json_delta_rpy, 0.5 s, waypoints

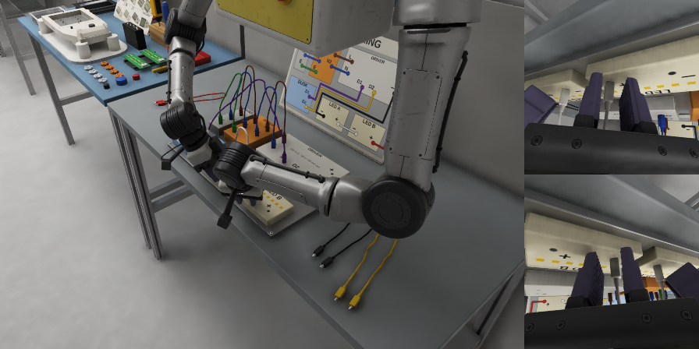R -102 42 61, 35 30 -89, -65 76 0, 23. L -101 164 62, 36 -29 -89, 63 78 0, 23. Base. Camera -530 -572 714, 48 62 -62, 78 -62 -1

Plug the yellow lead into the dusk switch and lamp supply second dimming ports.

{"right": {"position": {"x": -42.7, "y": -44.0, "z": 42.2}, "rotation": {"roll": -5.0, "pitch": 5.7, "yaw": -6.2}, "grip": 0.27}, "left": {"position": {"x": -44.0, "y": 4.7, "z": 41.5}, "rotation": {"roll": 4.7, "pitch": 6.1, "yaw": 5.9}, "grip": 0.27}}
